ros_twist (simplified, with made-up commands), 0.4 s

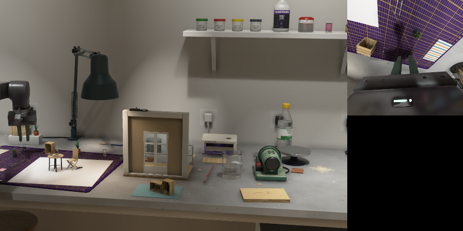R 758 170 71, 26 12 -96, -43 90 0, 18. Base. Camera -1122 -943 624, 95 23 -21, 24 -97 1

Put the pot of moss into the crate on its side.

twist: {linear: {x: 0.099, y: 0.071, z: -0.017}, angular: {x: -0.05, y: 0.13, z: 0.16}}
gripper: {position: 0.018}
cmd_vel: {linear: {x: 0.000, y: 0.000}, angular: {z: 0.000}}
